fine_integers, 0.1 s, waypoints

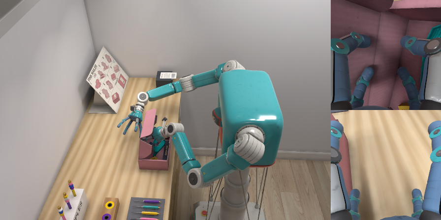R 610 -108 953, 28 87 -41, 59 -49 -64, 126, tips 0 -73 123, 73 0 123, 0 73 123, -73 0 123. L 501 -85 933, 72 -33 -60, -59 -76 -28, 57, tips 0 34 123, 35 0 123, 0 -35 124, -34 0 123. Base. Camera 268 1186 2196, 8 -76 -64, -100 -6 -5
60965,-10803,95345,-20039,-4916,-6991,12610,0,-7274,12299,7262,0,12314,0,7282,12285,-7310,0,12274,50108,-8459,93277,25695,-10773,13827,5655,0,3449,12311,3506,0,12307,0,-3546,12358,-3427,0,12267,0,0,0

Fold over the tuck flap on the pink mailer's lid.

60902,-10716,95338,-20007,-4995,-7056,12610,0,-7372,12252,7302,0,12280,0,7282,12288,-7320,0,12266,49745,-8265,93573,25336,-11141,14006,5514,0,3253,12310,3290,0,12304,0,-3332,12371,-3378,0,12242,0,-3,2
